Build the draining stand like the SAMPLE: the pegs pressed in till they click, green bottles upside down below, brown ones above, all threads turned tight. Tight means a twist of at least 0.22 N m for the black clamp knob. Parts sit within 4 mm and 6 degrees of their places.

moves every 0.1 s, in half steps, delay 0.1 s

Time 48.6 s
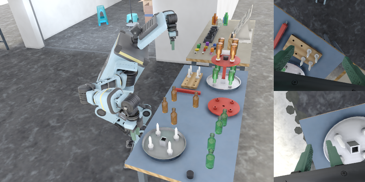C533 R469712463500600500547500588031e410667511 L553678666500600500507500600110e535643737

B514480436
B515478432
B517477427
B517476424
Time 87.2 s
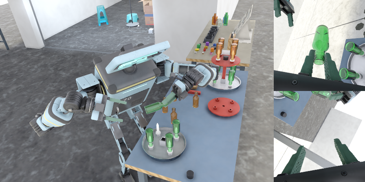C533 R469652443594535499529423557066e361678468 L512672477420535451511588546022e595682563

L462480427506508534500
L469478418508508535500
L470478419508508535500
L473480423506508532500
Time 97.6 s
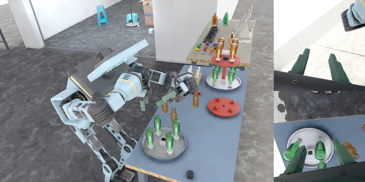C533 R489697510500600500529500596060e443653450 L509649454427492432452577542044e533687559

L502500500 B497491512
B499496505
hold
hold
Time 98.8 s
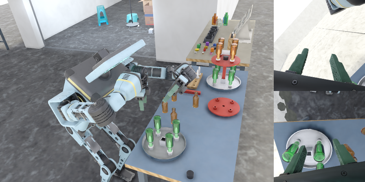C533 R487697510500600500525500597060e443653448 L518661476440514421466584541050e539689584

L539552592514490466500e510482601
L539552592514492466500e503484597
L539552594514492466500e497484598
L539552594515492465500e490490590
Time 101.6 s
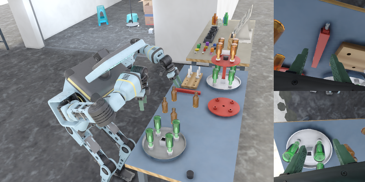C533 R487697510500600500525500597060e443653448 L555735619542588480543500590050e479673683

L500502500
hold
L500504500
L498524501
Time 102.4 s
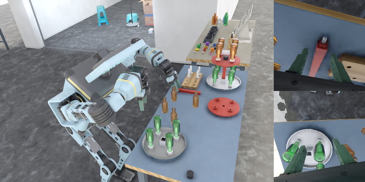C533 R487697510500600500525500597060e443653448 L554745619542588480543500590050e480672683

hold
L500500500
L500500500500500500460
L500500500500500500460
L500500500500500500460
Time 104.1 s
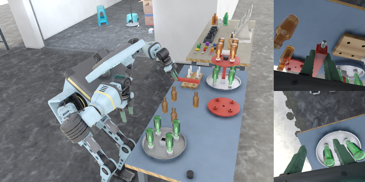C533 R464696485501600500550499587060e415656427 L550716614543588480543500590021e477672684

R425500418500524502500 L472402462485490511500e542506488
R425500420500524500500 L470406462477484517500e544508488
R426500422500524500500 L470408462474480521500e554504480
R426500422500524502500 L470406462474480522500e566506473
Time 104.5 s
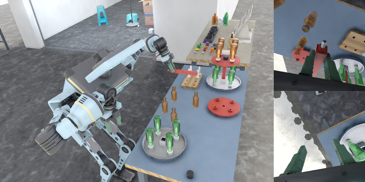C533 R445696465501600500567499574060e383663419 L542692606536589473533515593021e488674680

R440500436500520502500 L470406462476480523500e581510462
R458500455500514500500 L470408462476480523500
R479500476 L471408460475480525500
R496500493500502502500 L471412460479482526500
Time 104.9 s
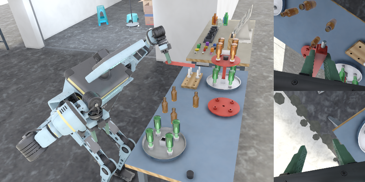C533 R434696453501600501576499565060e369667420 L536674599527589463517533593021e502676674

L476426465484484523500e587496420
Re502498500 L482444471487488518500e542476455
L483450475488488514500e519468474
L479446474488488516500e517464473
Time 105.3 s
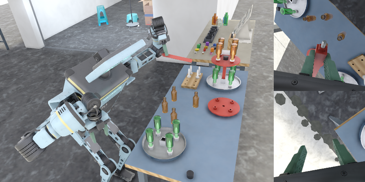C533 R433696452500600500576500564060e369667420 L531658591518587455500546589021e519674659

R500500500 L477438461486486523500e521458464
L474434448483482527500
L472440438483482527500
L470450429485484529500
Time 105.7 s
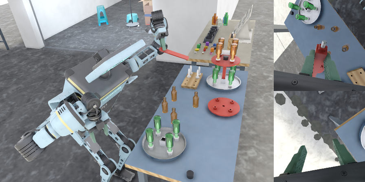C533 R433696452500600500576500564060e369667420 L525643582508584446479554581021e526663647

L472464421486484532500
L473476415486482532500
L473484407486482532500
L474490403488484532500e514486458
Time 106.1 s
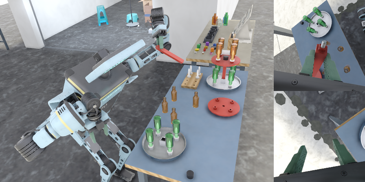C533 R433696452500600500576500564060e369667420 L519637566498579439458555573021e529659638

L473494401488486532500
L473496401490486533500
L475498401491486535500
L476498397491486535500
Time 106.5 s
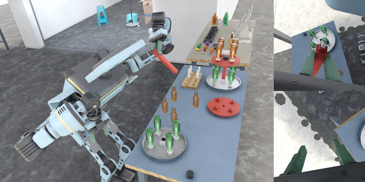C533 R433696453500600500576500564060e369667420 L513635544486572432438547562021e533656628

L476496397491488535500
L475496401493488535500e508494442
L475498401493488535500e506496442
L476498404495490536500e505498439
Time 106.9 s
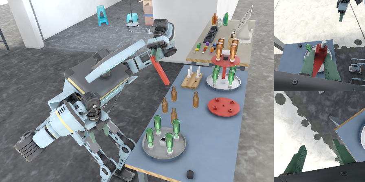C533 R433696452500600500576500564060e369667420 L508635522475563426421530553021e536655614

L480502406495490536500
L484508407496490534500
L489520411499494529500
L498538417499496522500
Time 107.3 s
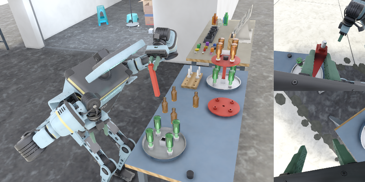C533 R433696452500600500576500564060e369667420 L503636498464551422411507546021e537657597

L510562426499496512500
L523580442499498504500
L532594461
L535600474
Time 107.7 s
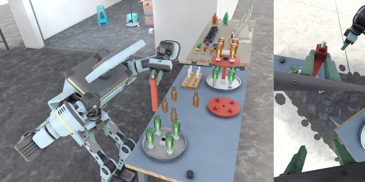C533 R433696452500600500576500564060e369667420 L505648484461548421410500544021e538663591

L535600482
L532596485e507552512
L528590486e505546514
L525586490
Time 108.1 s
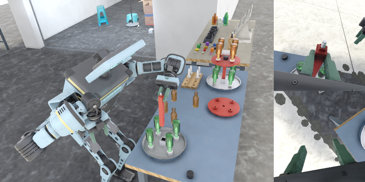C533 R433696452500600500576500564060e369667420 L512670479461548421410500544021e540676592

L521580491
L516564494
L509532498
L502508499
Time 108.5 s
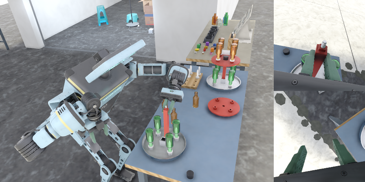C533 R433696452500600500576500564060e369667420 L517687477461548421411500545021e540686593

hold
hold
L528472513500502502500
L552452525500504502500
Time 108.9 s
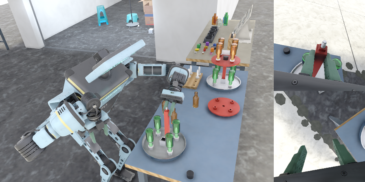C533 R433696452500600500576500564060e369667420 L517688477460548422411499545021e540686593

L540482520
L513528505
L502532499
hold
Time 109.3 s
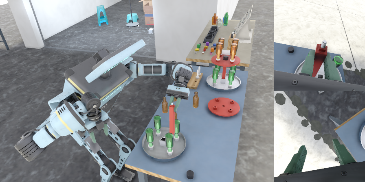C533 R433696453500600500576500564060e369667420 L524685481459548422411499546021e541687595

hold
hold
L474510504498498500500
L449520506
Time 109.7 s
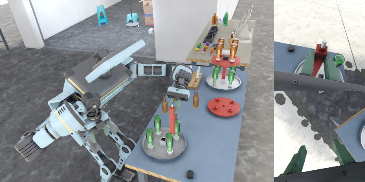C533 R433696452500600500576500564060e369667420 L524687481459547422411499546021e541688595

L438522508500496502500
L446520509
L468520506
L489520502
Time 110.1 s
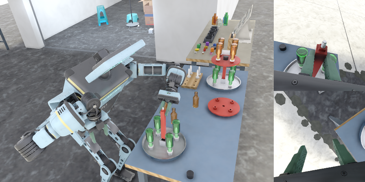C533 R433696452500600500576500564060e369667420 L512692482461547421410499544021e541689598

L500520500
L500522500
L500528500e500504508
L498540500500500500500e499514506
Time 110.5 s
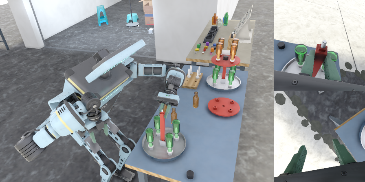C533 R433696453500600500576500564060e369667420 L512696483461547421410500544021e541691599

L499542498e497526503
L499536498e497522503
L498528500
L498518500
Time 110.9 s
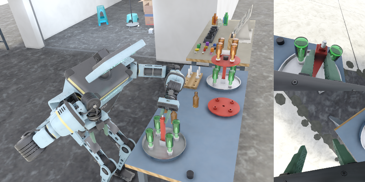C533 R433696453500600500576500564060e369667420 L512705482461547421410500544021e540695601

L499514498500500502500
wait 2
L499508498
L499502498500500502524
L499500498
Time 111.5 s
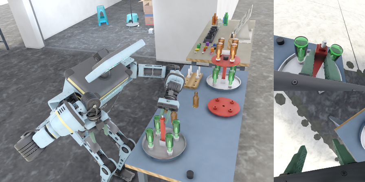C533 R433696453500600500576500564060e369667420 L511705483461547421410500544021e540695601

hold
hold
L503496505
L513480524
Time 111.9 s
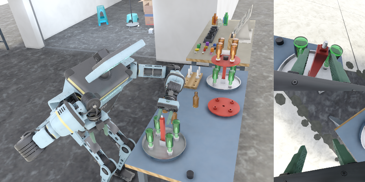C533 R433696452500600500577500564060e369667420 L511705482461546421410499544045e540695601

L524462545502500500500
L536454564510496500500
L545460575520494501500
L556486575530492503500
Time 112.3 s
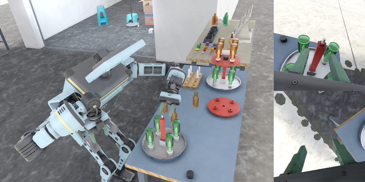C533 R433696452500600500576500564060e369667420 L516698491462549421409498542045e540692608

L568510574534488504500e497466538
L577528572536486503500e495472536
L581534573537486501500e495478528
L579538571535484500500e496484526
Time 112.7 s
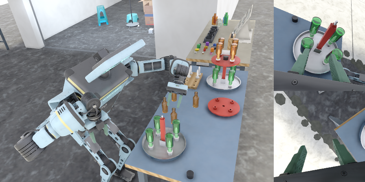C533 R433696452500600500576500564060e369667420 L531698508467566432406486532045e540685618

L579536571533482498500
L584536570535482498500
L585534564533482498500
L591534557534482496500
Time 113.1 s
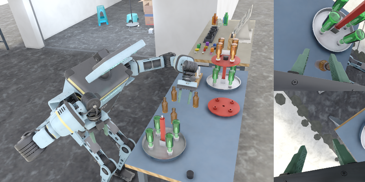C533 R433696453500600500576500564060e369667420 L548706524475582448403480516045e539682622

L594534552534480496500
L599536543532480494500
L601536535531480491500
L603536533531478491500e508484442
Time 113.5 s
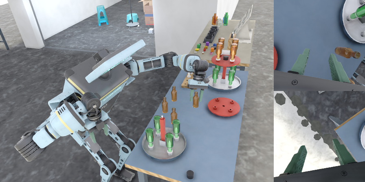C533 R433696453500600500576500564060e369667420 L569714536483593467402481496045e540680618

L599534532531478491500e506484434
L596536530530478489500e503486429
L586540525528480486500e499496428
L567536521524484487500
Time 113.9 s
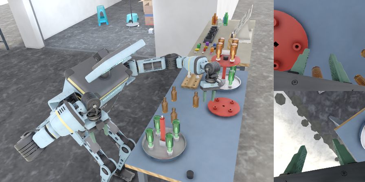C533 R433696452500600500576500564060e369667420 L593722544494599489404491474045e541677600

L546534513519486490500
L523522506
hold
L502502500500500498500
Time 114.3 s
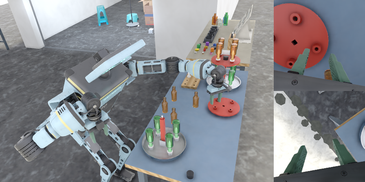C533 R433696452500600500576500564060e369667420 L601728547499600500406499466045e540678593

hold
hold
L499500498
L500516502
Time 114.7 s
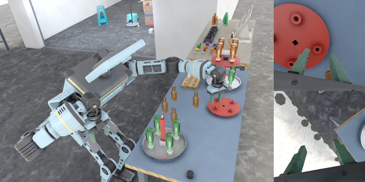C533 R433696452500600500576500564060e369667420 L602728547500600500406500466045e540678593

L504542509
L504558509
L503556505
L500540500
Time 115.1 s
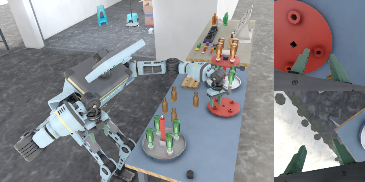C533 R433696453500600500576500564060e369667420 L602736548500600500406500466045e541682595

hold
hold
hold
L500500500500500500460
